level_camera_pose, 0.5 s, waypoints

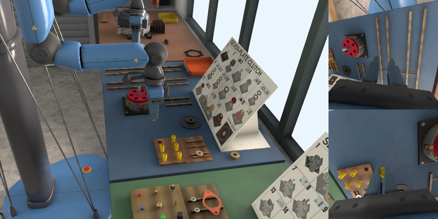R -10 615 857, 0 100 -1, -16 1 99, 12. L -99 534 1238, -3 94 -34, 7 34 94, 24. Base. Camera 697, 3 57 82, 100 -4 0
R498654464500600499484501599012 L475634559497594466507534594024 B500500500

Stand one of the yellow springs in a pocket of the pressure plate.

R479641509500600500484500599000
